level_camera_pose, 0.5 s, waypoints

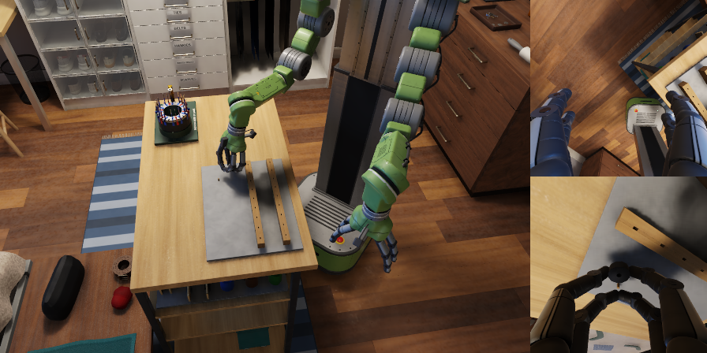R -127 1036 993, -22 96 -17, 63 1 -77, 21, tips 19 -17 146, 18 20 146, -18 4 142, -18 -5 142. L 248 870 555, 0 100 0, -82 0 58, 126, tips 18 74 147, 18 -74 147, -18 -74 147, -18 74 147. Base. Camera 1908, 0 74 68, 100 0 0
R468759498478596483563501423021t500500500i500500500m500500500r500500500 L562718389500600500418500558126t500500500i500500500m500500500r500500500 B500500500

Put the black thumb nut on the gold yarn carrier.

R460752535499599487579493440007t500527486i500460478m500474483r500526484 L562717389
